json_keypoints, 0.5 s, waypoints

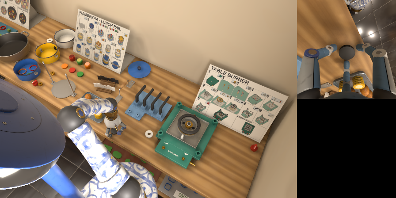R 341 305 875, -1 1 -100, -50 87 2, 56, tips 0 -36 146, 31 18 147, -31 18 147. Base. Camera -102 -197 2079, 49 31 -81, 54 -84 1
{"arm": {"points": [342.5, 303.9, 994.8, 360.4, 272.5, 874.2, 322.5, 338.2, 875.4], "thumb": [0.0, -35.6, 146.4], "index": [31.2, 18.4, 146.8], "middle": [-30.9, 18.3, 146.7]}, "base": [0.0, 0.0, 0.000]}

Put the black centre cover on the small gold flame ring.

{"arm": {"points": [342.5, 303.9, 993.3, 355.5, 281.0, 872.9, 327.3, 330.0, 873.8], "thumb": [0.0, -29.7, 146.6], "index": [24.1, 13.6, 145.9], "middle": [-23.7, 14.3, 145.9]}}
